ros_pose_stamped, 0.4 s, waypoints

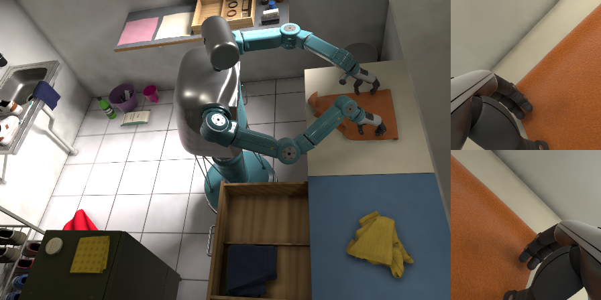R 701 -133 849, 0 0 -100, 100 -5 0, 43, tips 15 18 124, 21 76 125, 4 76 125. L 713 97 848, 0 0 -100, -100 5 0, 44, tips 15 -17 124, 21 -76 125, 4 -77 125. Base. Camera 462 -1066 2121, -24 56 -79, 97 8 -24
right_pose: {position: {x: 0.7005, y: -0.1329, z: 0.8491}, orientation: {x: 0.725, y: 0.689, z: 0.000, w: 0.001}}
right_gripper: {position: 0.0432}
right_thumb: {thumb_x: 0.0149, thumb_y: 0.0176, thumb_z: 0.1244}
right_index: {index_x: 0.0215, index_y: 0.0758, index_z: 0.1251}
right_middle: {middle_x: 0.0038, middle_y: 0.0757, middle_z: 0.1249}
left_pose: {position: {x: 0.7130, y: 0.0968, z: 0.8483}, orientation: {x: 0.690, y: -0.724, z: 0.002, w: 0.000}}
left_gripper: {position: 0.0443}
left_thumb: {thumb_x: 0.0153, thumb_y: -0.0173, thumb_z: 0.1243}
left_index: {index_x: 0.0212, index_y: -0.0764, index_z: 0.1254}
left_middle: {middle_x: 0.0042, middle_y: -0.0767, middle_z: 0.1253}
base: {forward: 0.0000, left: 0.0000, turn_left: 0.000}

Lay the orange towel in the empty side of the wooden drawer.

right_pose: {position: {x: 0.7002, y: -0.1323, z: 0.8393}, orientation: {x: 0.723, y: 0.691, z: 0.000, w: -0.001}}
right_thumb: {thumb_x: 0.0152, thumb_y: 0.0180, thumb_z: 0.1244}
right_index: {index_x: 0.0214, index_y: 0.0759, index_z: 0.1251}
right_middle: {middle_x: 0.0038, middle_y: 0.0758, middle_z: 0.1248}
left_pose: {position: {x: 0.7116, y: 0.0960, z: 0.8386}, orientation: {x: 0.690, y: -0.724, z: 0.002, w: 0.001}}
left_gripper: {position: 0.0441}
left_thumb: {thumb_x: 0.0151, thumb_y: -0.0167, thumb_z: 0.1243}
left_index: {index_x: 0.0213, index_y: -0.0767, index_z: 0.1256}
left_middle: {middle_x: 0.0042, middle_y: -0.0765, middle_z: 0.1253}
